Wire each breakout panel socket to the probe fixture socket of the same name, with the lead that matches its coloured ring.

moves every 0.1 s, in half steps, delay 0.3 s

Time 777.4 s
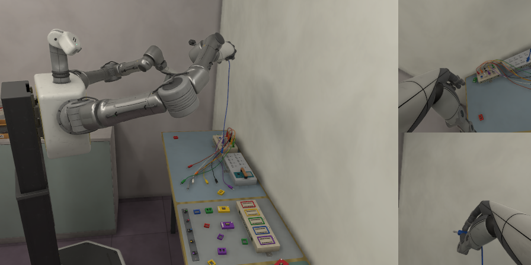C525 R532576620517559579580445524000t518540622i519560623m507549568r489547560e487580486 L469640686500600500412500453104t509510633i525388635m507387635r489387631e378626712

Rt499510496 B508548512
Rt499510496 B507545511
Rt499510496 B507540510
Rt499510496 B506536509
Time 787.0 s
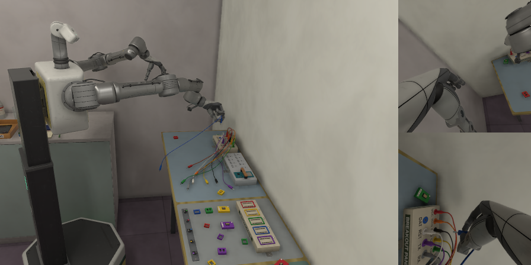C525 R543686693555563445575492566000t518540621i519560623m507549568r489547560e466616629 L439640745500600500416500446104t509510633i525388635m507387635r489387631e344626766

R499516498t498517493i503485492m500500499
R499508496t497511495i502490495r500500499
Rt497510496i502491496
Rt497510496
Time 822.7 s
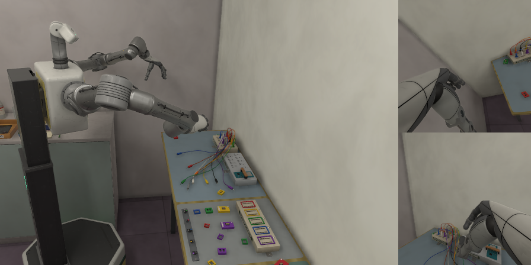C525 R506654596504567574587462530008t517533622i519568624m507546580r489544571e435583498 L439640744500600500416500446104t509510633i525388635m507387635r489387631e344626766

B501496464
B501496454
B501495445
B501494438
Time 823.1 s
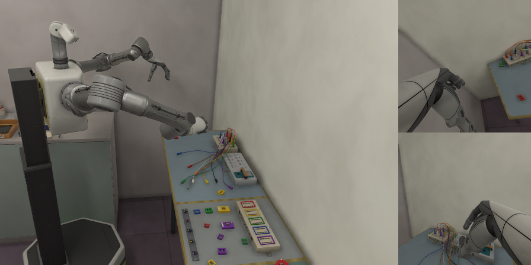C525 R505653584509567574589462524008t517533622i519568624m507546580r489544571e428583490 L449640736500600500412500452104t509510633i525388635m507387635r489387631e356626764

B501494432
B501494427
B501493424
B501493422
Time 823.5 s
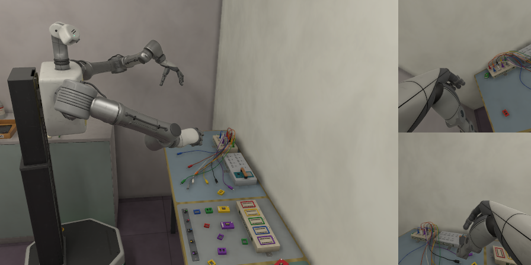C525 R499653551522567571592462507008t517533622i519568624m507546580r489544571e406583474 L472640711500600500405500469104t509510633i525388635m507387635r489387631e385626756

B501493422
B502493423
B502493427
B501494432
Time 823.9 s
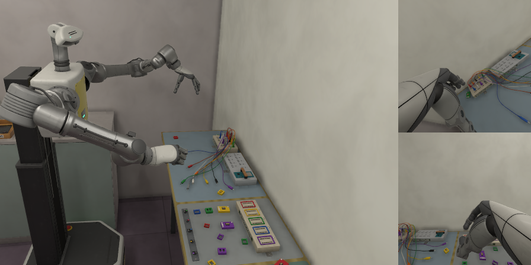C525 R485654516536567565592462488008t517533622i519568624m507546580r489544571e382583462 L492640679500600500401500489104t509510633i525388635m507387635r489387631e412626743

B501494438
B501495445
B501496454
B500497464
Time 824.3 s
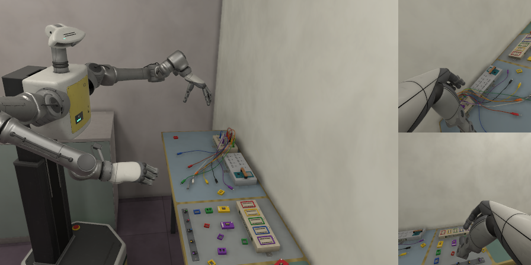C525 R460654481551567554586462466008t517533622i519568624m507546580r489544571e343583452 L506640637500600500401500513104t509510633i525388635m507387635r489387631e447626716

B500498474
B500499485
hold
hold
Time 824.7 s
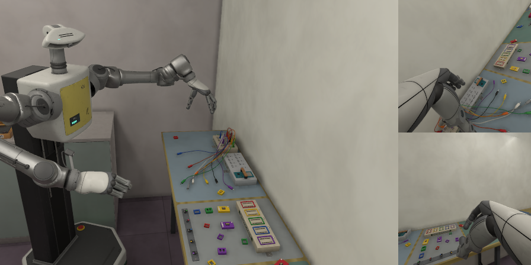C525 R447654468556567548582462457008t517533622i519568624m507546580r489544571e328583452 L508640618500600500403500523104t509510633i525388635m507387635r489387631e457626703

hold
hold
hold
hold
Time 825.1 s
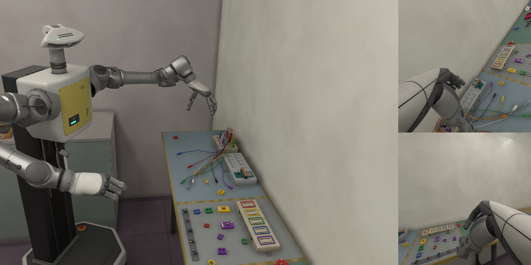C525 R444653466557567547581462456008t517533622i519568624m507546580r489544571e324583452 L509640615500600500403500525104t509510633i525388635m507387635r489387631e460626700

Li498500500m499513500r500505501
Li495500500m498542489r499529498
Li493500500m500559463r499563474
Li494500500m501546449r500560447
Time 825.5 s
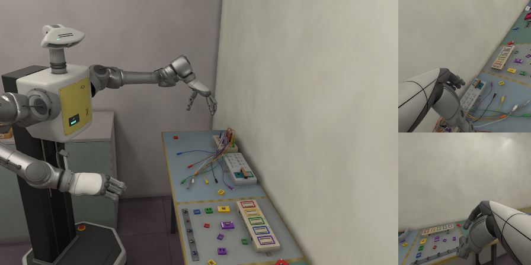C525 R444654466557567547581462456008t517533622i519568624m507546580r489544571e324583452 L508640615500600500403500525104t509510633i525388635m506388635r489387631e460626700

Lm502520461r505532450
Lr501507472
Lm500500495
Lr500499495
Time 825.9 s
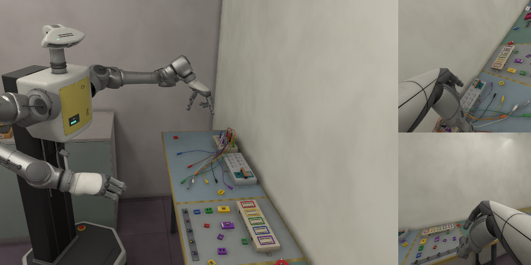C525 R444654466557567547581462456008t517533622i519568624m507546580r489544571e324583452 L508640615500600500403500525074t509510633i517388634m506453585r489457583e460626700

Lr500499496
hold
hold
hold
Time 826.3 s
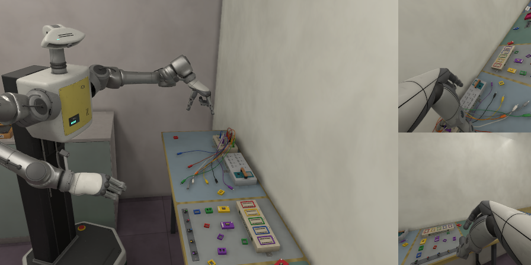C525 R444654466557567547581462456008t517533622i519568624m507546580r489544571e324583452 L508640615500600500403500525074t509510633i517388634m506453581r489457573e460626700

L498504501498500501500
L500518497494504505500
L501536492486508508500e493546501
L502556486479510512500e488574497
L502572486473510514500e477590503
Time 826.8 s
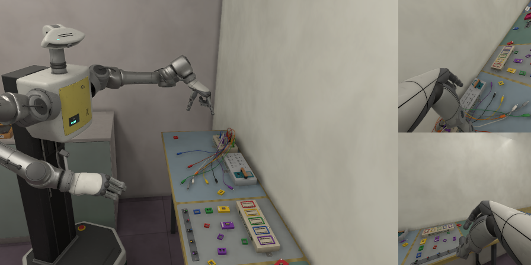C525 R444654466557567547581462456008t517533622i519568624m507546580r489544571e324583452 L509642614498600498403499526074t509510633i517388634m506453581r489457572e460628700

L503580490466510515500e464604506
L502584499462508513500e451614509
L503586510460502511500e439614510
L503584520462498510500e432606511
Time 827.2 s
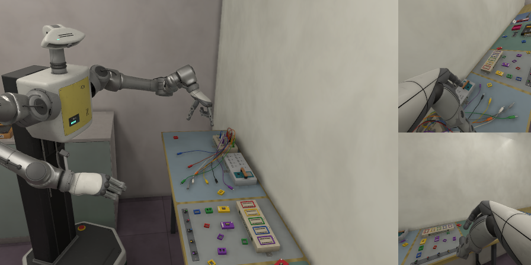C525 R444654466557567547581462456008t517533622i519568624m507546580r489544571e324583452 L509654611489598483406495533074t509510633i517388634m506453581r489457572e457640700

L505578529465494507500e428596509
L503568533469492506500e432578508
L500556533477490503500e444560506
L500538526486492501500e460540504
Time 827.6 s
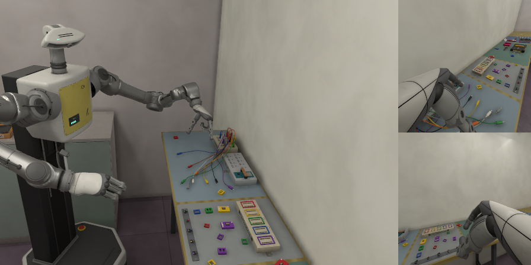C525 R444653466557567547581462456008t517533622i519568624m507546580r489544571e324583452 L510672612480587456407497536074t509510633i517388634m506453581r489457572e444664703

L500518516493496501500
L499504506497498500500
hold
hold
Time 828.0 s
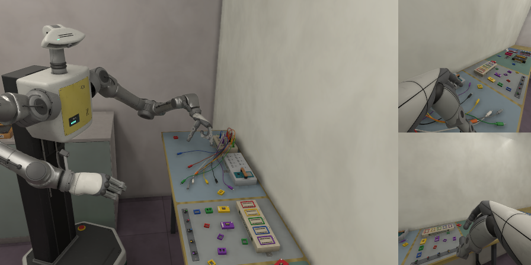C525 R444653466557567547581462456008t517533622i519568624m507546580r489544571e324584452 L510683617481579442405500531074t509510633i517388634m506453581r489457572e431678705

hold
hold
hold
L497498502
L497496502
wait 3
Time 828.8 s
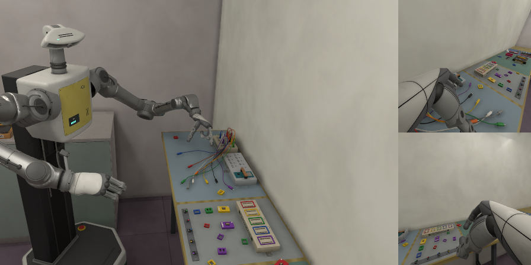C525 R444654466557567547581462456008t517533622i519568624m507546580r489544571e324584452 L510683617481579441405500530074t509510633i517388634m506453581r489457572e430678705

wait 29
L498530507t501495501i500508501
L497562510t501492501i499511501
L497582512t502490501i500512501
L496590514t502490500i500510500
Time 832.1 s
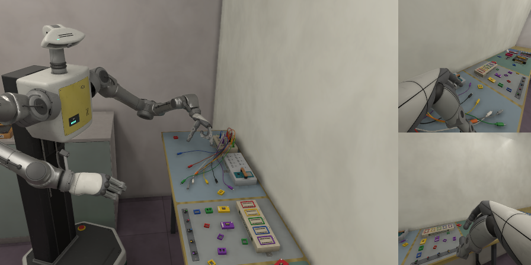C525 R444653466557567547581462456008t517533622i519568624m507546580r489544571e324584452 L510683617482579441405500530073t509510633i517388634m506453581r489457572e430678705

L496588514t502491499i500510496
L497578512t502491496i500510492
L499564511t502491493i500510490
L499550508t502491491i500509493
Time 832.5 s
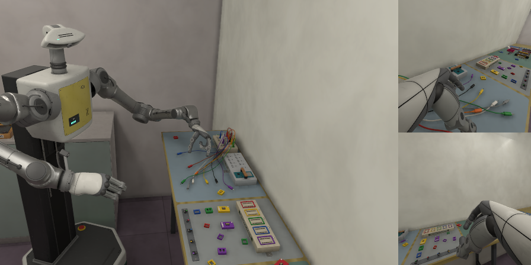C525 R444653466557567547581462456008t517533622i519568624m507546580r489544571e324584452 L510704620481579441405500530049t511495634i516407634m506453581r489457572e422686704

L497530505t502491492i500509496
Lt502490495i501510499
Lt501492498i501510500
Lt501494500i501505500
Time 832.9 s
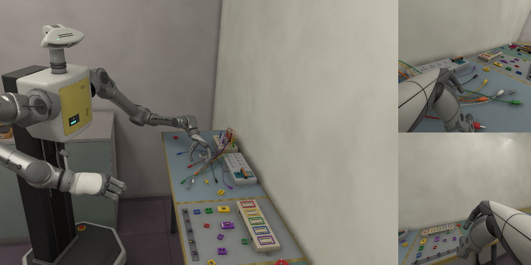C525 R444654466557567547581462456008t517533622i519568624m507546580r489544571e324584452 L510715622481579441405500530032t514484626i516419624m506453581r489457572e419688704

Lt501496500i501505500
Lt501496500
Lt501496500
Lt501495500
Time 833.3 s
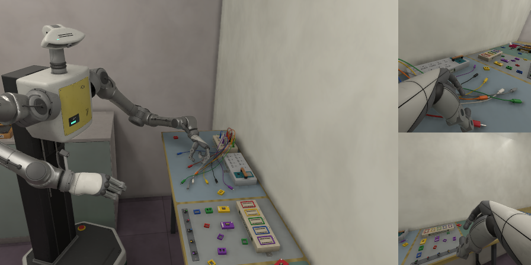C525 R444654466557567547581462456008t517533622i519568624m507546580r489544571e324584452 L510715622481579441405500530017t516474623i518429624m506453580r489457572e419689703

L498500491500502500500t501495500i500503500
L497502474501504502500t501495500
L498504458501504504500t500496499i500505498m500500499r500500499
L495506448501506504500t501490497i502511495m500500497r500500497
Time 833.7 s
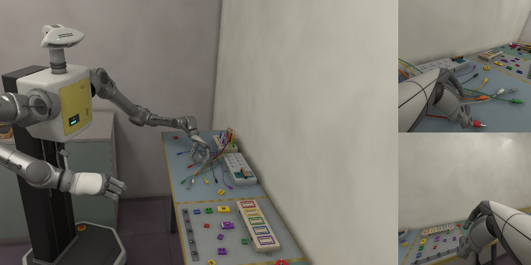C525 R444653466557567547581462456008t517533622i519568624m507546580r489544571e324584452 L510715621481579441405500530011t516469622i518431624m506453580r489457572e419689703

L496508447500508503500t500498499i500503499m501500500r500499500
L496512453502508503500t499501501i499497502m500500502r500500501
L494512464m500500502
L495514481
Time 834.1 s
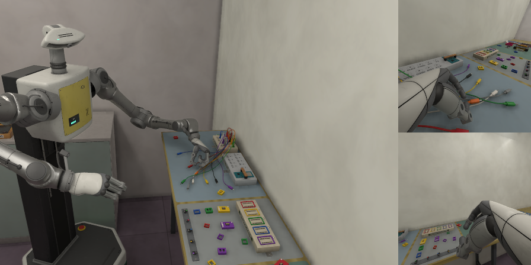C525 R444654466557567547581462456008t517533622i519568624m507546580r489544571e324584452 L509717612477579443406497534000t518461621i520439621m507453578r489457570e423690698

L497512492i500499500
L499510498
L500506503
hold
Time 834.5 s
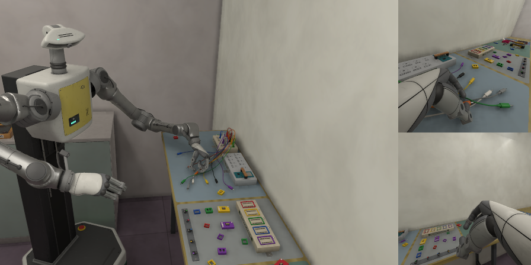C525 R444654466557567547581462456008t517533622i519568624m507546580r489544571e324584452 L508720605474579444407496537004t517464622i518434624m507453580r489457571e425691693

hold
L498498501
Lt500496500i500504500
Lt501495500i501505500
